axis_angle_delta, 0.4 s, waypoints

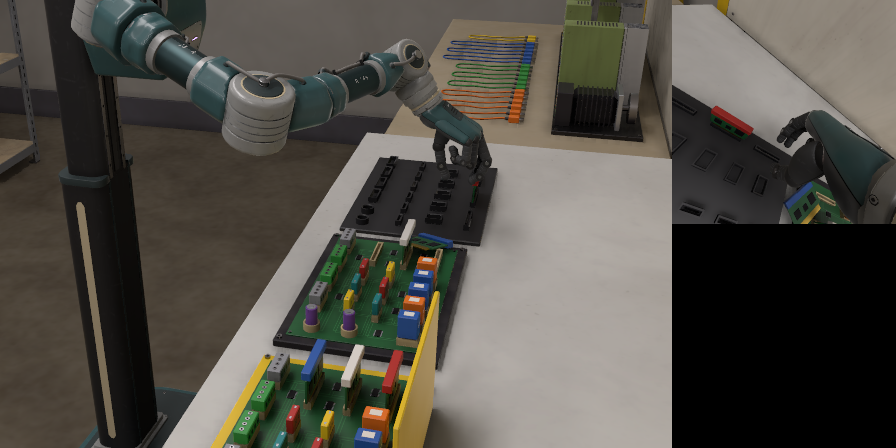R 624 4 98, 3 1 -100, 100 -1 3, 32, tips 15 23 125, 24 70 126, 7 71 126, -10 40 66, -21 40 59. Base. Camera 791 -1431 697, -24 87 -44, 96 26 0

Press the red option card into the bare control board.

position: 2.4 8.8 -0.4; rotation: -0.13 0.79 0.59 1.6; gripper: 3.2; thumb: 0.0 0.0 0.0; index: 0.0 0.0 0.0; middle: 0.0 -0.1 0.0; ring: 0.0 0.0 0.0; little: 0.0 -0.1 0.1
base: 0.0 0.0 0.0
